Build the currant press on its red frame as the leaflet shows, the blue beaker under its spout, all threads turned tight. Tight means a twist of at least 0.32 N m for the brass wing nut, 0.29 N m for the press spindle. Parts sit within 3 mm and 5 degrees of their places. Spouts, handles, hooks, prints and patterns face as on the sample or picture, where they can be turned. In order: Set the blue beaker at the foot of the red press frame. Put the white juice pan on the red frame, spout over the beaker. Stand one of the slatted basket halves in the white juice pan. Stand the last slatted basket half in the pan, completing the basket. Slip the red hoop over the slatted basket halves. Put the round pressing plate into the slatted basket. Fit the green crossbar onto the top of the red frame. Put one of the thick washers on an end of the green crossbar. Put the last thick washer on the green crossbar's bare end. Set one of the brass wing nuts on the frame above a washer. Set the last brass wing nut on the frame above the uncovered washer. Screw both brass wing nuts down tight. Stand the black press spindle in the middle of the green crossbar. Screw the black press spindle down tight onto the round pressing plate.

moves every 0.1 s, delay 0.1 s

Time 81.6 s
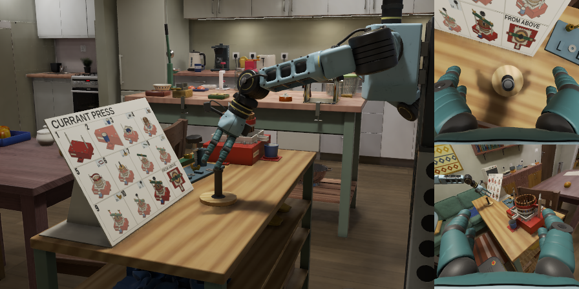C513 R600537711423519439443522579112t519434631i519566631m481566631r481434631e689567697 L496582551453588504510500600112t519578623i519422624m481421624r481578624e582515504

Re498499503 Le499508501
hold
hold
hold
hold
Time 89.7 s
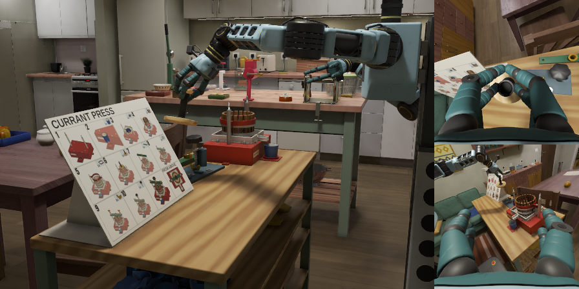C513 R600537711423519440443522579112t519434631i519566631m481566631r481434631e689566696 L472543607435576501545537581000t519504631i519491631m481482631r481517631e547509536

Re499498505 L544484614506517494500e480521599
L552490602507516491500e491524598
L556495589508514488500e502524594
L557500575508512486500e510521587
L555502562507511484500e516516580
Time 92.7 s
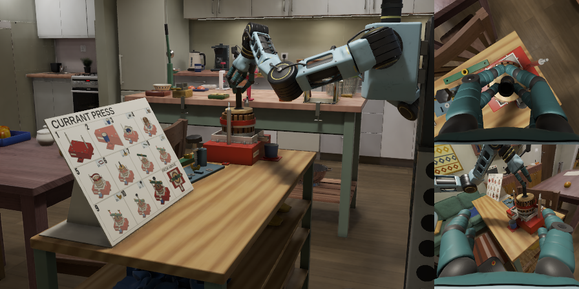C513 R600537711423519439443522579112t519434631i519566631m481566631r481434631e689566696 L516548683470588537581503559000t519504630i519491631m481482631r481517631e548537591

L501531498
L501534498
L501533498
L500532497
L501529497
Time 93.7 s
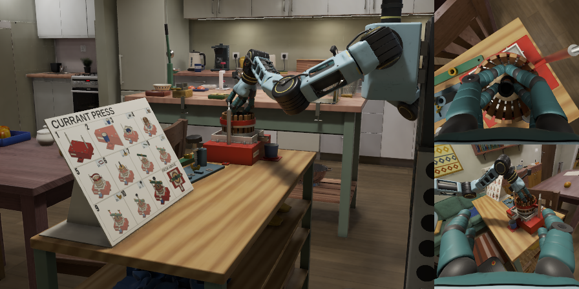C513 R600537711423519439443522579112t519434631i519566631m481566631r481434631e689566696 L516570683469588536581504559000t519504630i519491631m481482631r481517631e551547587

hold
hold
L501501497
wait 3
Lt500501500i500501499m500502499r500497499
L501502498t500511501i500492500m500497499r500503500
Lt500521501i500482501m500491500r500510500
L501500498t500523500i500480501m500490500r500512500
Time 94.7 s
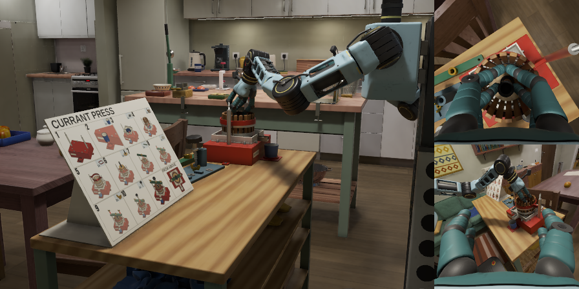C513 R600537711423519439443522579112t519434631i519566631m481566631r481434631e689566696 L517570682469588536581504559001t519507631i519490630m481481631r481517631e551547587

L501494498
L501487498500501499500r500505500
L501485496495506496500t500502500
L501486495490512493500t500499500i500500499
L502491494486516490500t500499500
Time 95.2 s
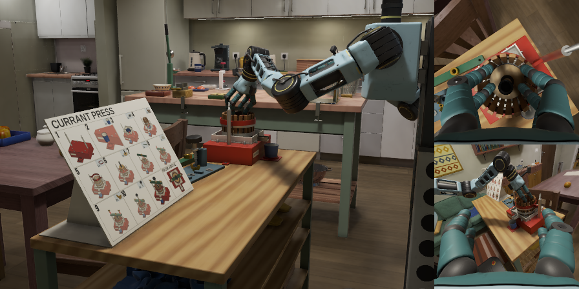C513 R600537711423519439443522579112t519434631i519566631m481566631r481434631e689566696 L517567682471589535582504557043t519530631i519471631m481472631r481529631e551545588

L503494494485516488500i500501500
L504497493487513489500
L505498493490510492500
L504499494495506495500
hold
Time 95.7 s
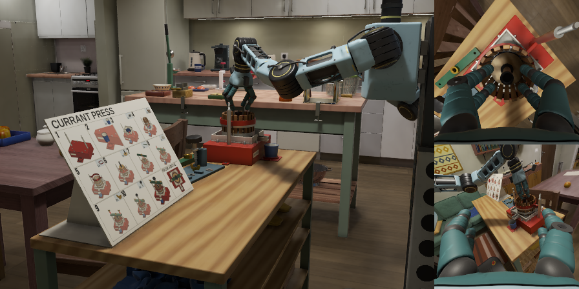C513 R600537711423519440443522579112t519434631i519566631m481566631r481434631e689566696 L518564680491598520593501537041t519529631i519471631m481472631r481529631e549535596

L502501497500500499500
hold
hold
L501500497t500506500i500494500m500494500r500506500
Lt500518500i500482500m500482500r500518500
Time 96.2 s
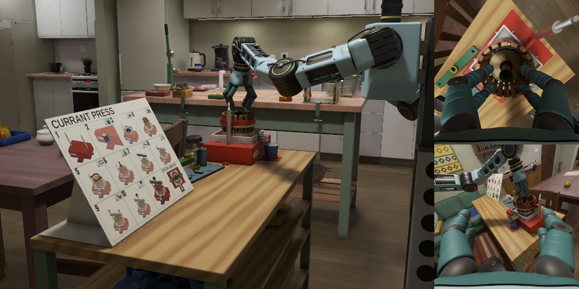C513 R600537711423519439443522579112t519434631i519566631m481566631r481434631e689566696 L519564680494598518594500535041t519529631i519471631m481471631r481529631e549534597

L501499497t500529500i500471500m500471500r500529500
Lt500535497i500463497m500463497r500536497
L501505498t500534491i500463491m500463491r500537491
L501512498
L501517498
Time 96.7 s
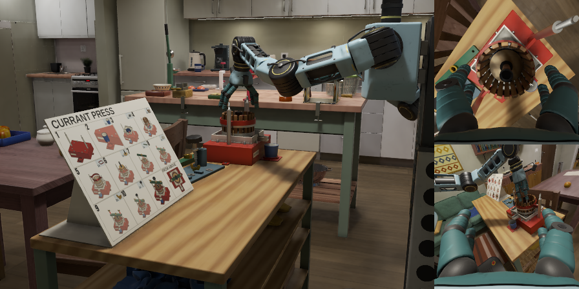C513 R600537711423519439443522579112t519434631i519566631m481566631r481434631e689566696 L518564679494598518593500536112t519573627i519430628m481430628r481570628e549534597

L501520498
L501522498
L502523498i500499499
L502522498
L502518497
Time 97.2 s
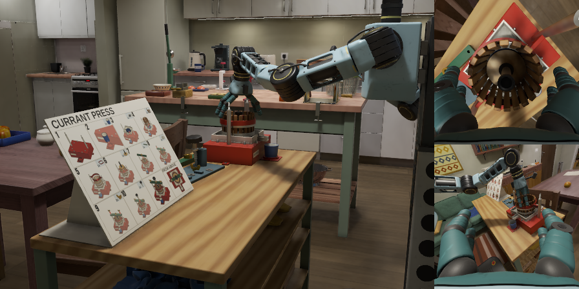C513 R600537711423519439443522579112t519434631i519566631m481566631r481434631e689566696 L518573680494598518593500536112t519579623i519421623m481421623r481580623e551538596

L501512497
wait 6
L502500498
hold
hold
Lt500496503i500505504m500506504r500493504
hold
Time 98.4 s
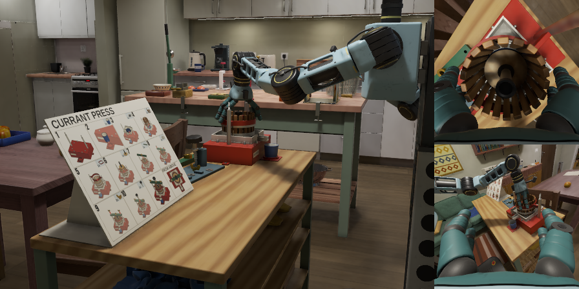C513 R600537711423519439443522579112t519434631i519566631m481566631r481434631e689566696 L519577680494598518593500536112t519579623i519420623m481421623r481580623e551540596

Lt500495503i500506504m500506504r500494504
Lt500499500i500503501m500503501r500499500
Lt500497501i500507503m500507503r500495502
Lt500494503i500512505m500512505r500489504
Lt500492504i500515506m500515506r500486506
hold
Lr500487505
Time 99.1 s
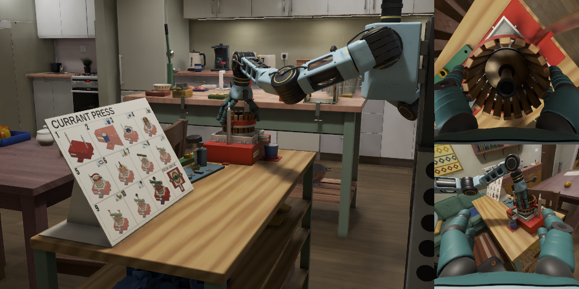C513 R600537711423519439443522579112t519434631i519566631m481566631r481434631e689566696 L518576680493598518593500536112t519572627i519428627m481428627r481572627e551540596

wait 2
L501501498t500498501i500506503m500507503r500494503
L501499498t500501500i500501500m500501500r500501500
L501493498t500502499i500498499m500498499r500502499
L502483498t500504497i500496497m500495497r500504497
L502468497t500504497i500495497m500495497r500504497
L502457497t500504497i500495497m500495497r500505497
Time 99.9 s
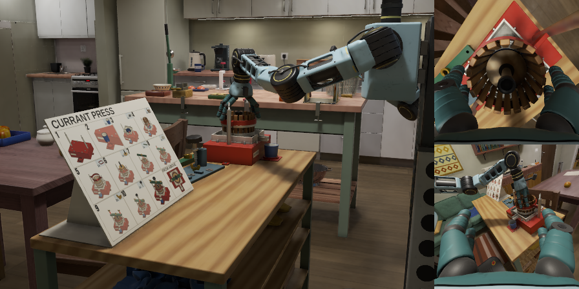C513 R600537711423519439443522579112t519434631i519566631m481566631r481434631e689566696 L518573680493598518593500536112t519575625i519426626m481425626r481575626e551539596

L501450497t500504498i500496498r500504498e500463525
L501452498i500497498m500497498
L501461497r500501499
L502472497r500501499
L502485497i500499499
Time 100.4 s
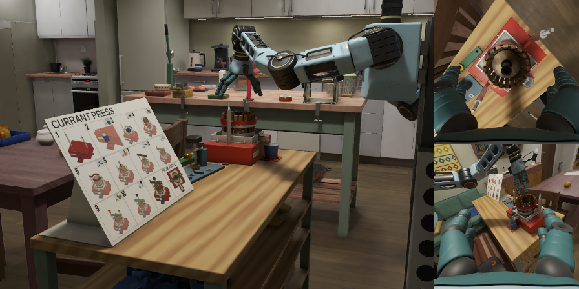C513 R600537711423519439443522579112t519434631i519566631m481566631r481434631e689566696 L518552680493598518593500536112t519580623i519421623m481420623r481579623e548529598

hold
L501499498
hold
hold
hold
B498502494
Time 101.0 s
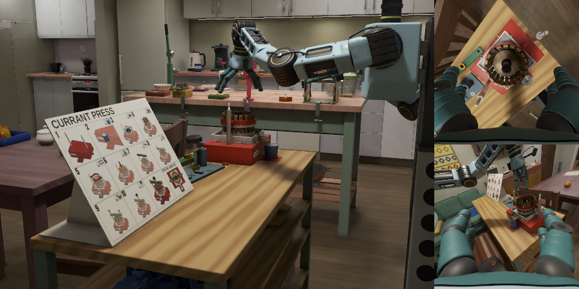C513 R600537711423519439443522579112t519434631i519566631m481566631r481434631e689566696 L518550680494598518593500536112t519580623i519420622m481420622r481580622e548527599

B496506484
B493510472
B489513461
B486517450
B485521441
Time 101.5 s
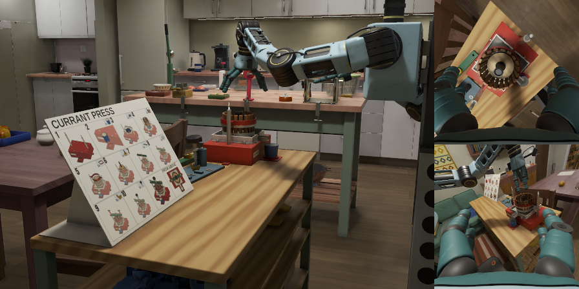C513 R608537710418519445449522583112t519434631i519566631m481566631r481434631e696566688 L524550685495598518596500528112t519580623i519420622m481420622r481580622e548527602

L502501497 B484523434
B482525428
B481527424
B480528422
B480528421
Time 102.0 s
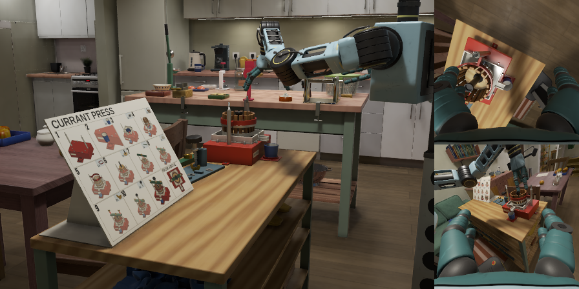C513 R636537701407519467472522593112t519434631i519566631m481566631r481434631e715566658 L548550697500598519600500504112t519580623i519420622m481420622r481580622e551527611

B480527422
B481526425
B482525430
B484523437
B486521443
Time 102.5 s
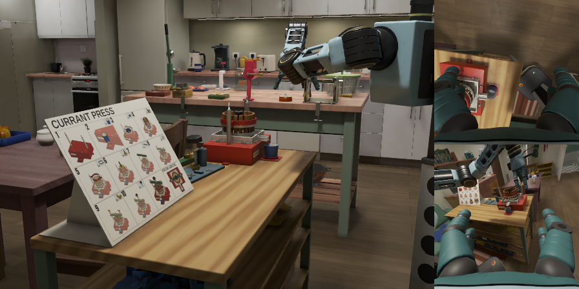C513 R663537683402519494499522598112t519434631i519566631m481566631r481434631e727566620 L578550703505598518597500476112t519580623i519420622m481420622r481580622e556527620

B488519449
B491514462
B493507477
L501502499 B497503489
hold
